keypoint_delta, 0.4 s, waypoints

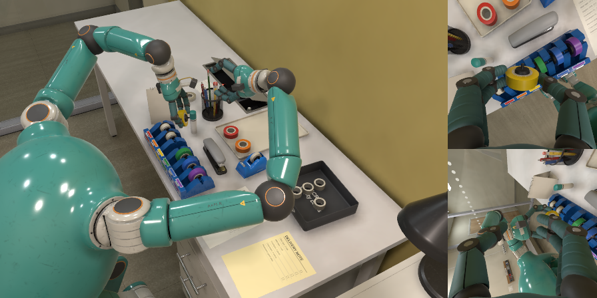R -18 672 1022, -68 39 62, 28 92 -28, 48, tips 0 -33 145, 12 32 147, -12 32 147. L -135 823 1049, 22 98 0, -10 2 -99, 48, tips 0 32 145, 12 -33 147, -12 -33 147. Base. Camera 985, 0 68 74, 100 0 0

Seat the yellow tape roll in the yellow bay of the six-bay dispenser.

R500501500501502499497494502t500501500i500500500m500501500 L485531485470508547525490489t500486497i500512498m500512498 B500500500
